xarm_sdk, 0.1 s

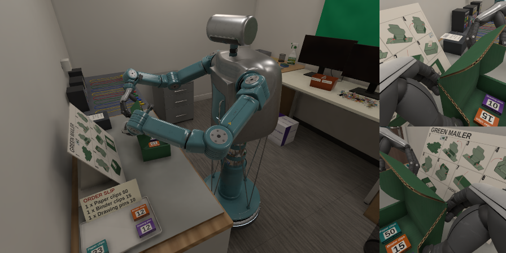R 582 -62 983, -42 46 -78, 77 63 -5, 54, tips 15 11 124, 21 80 126, 4 80 125. L 562 143 983, -33 -53 -78, -88 48 5, 55, tips 15 -11 125, 21 -81 125, 4 -81 126. Base. Camera 486 932 1493, -17 -83 -54, -98 21 -1
right.set_servo_cartesian([582.1, -62.3, 982.7, -176.2, -38.4, 126.8])
right.set_gripper_position(480)
right.move_thumb(14.6, 11.0, 124.2)
right.move_index(21.1, 80.5, 125.7)
right.move_middle(4.4, 79.9, 125.4)
left.set_servo_cartesian([561.9, 142.5, 983.4, 176.2, -38.4, -116.2])
left.set_gripper_position(483)
left.move_thumb(14.7, -11.1, 124.6)
left.move_index(21.2, -80.6, 125.4)
left.move_middle(3.9, -80.6, 125.6)
base.move(0.0, 0.0, 0.0)

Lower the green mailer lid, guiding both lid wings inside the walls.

right.set_servo_cartesian([576.3, -49.2, 981.7, -176.3, -38.4, 126.8])
right.set_gripper_position(446)
right.move_thumb(15.6, 14.0, 124.3)
right.move_index(21.1, 78.5, 125.7)
right.move_middle(4.4, 78.9, 125.4)
left.set_servo_cartesian([559.4, 127.4, 983.4, 176.3, -38.4, -116.2])
left.set_gripper_position(460)
left.move_thumb(15.2, -12.9, 124.5)
left.move_index(20.7, -80.3, 125.4)
left.move_middle(3.9, -80.7, 125.6)
base.move(0.0, 0.2, 0.0)
